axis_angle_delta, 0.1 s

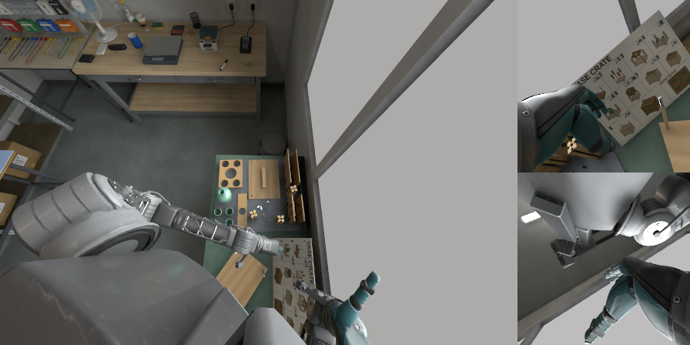R 255 -161 776, 67 20 72, -68 -23 70, 96, tips 15 -12 123, 21 106 124, 4 106 125, -13 107 122. L 204 -18 234, 1 -1 -100, -57 82 -1, 51, tips 15 -14 124, 24 -79 125, 6 -79 125, -10 -40 66. Base. Head 45 69. Camera 200 39 1083, 26 26 -93, 71 -71 0

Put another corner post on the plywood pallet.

right position: 0.0 0.0 0.0; thumb: 0.0 0.0 0.0; index: 0.0 0.0 0.0; middle: 0.0 0.0 0.0; ring: 0.0 0.0 0.0
left position: 6.1 2.0 -0.6; rotation: 0.00 0.00 1.00 4.5; gripper: 5.0; thumb: 0.0 0.0 0.0; index: 0.0 0.0 0.0; middle: 0.0 0.0 0.0; ring: 0.0 0.0 0.0
base: 0.0 0.0 0.0
head: -0.1 0.0
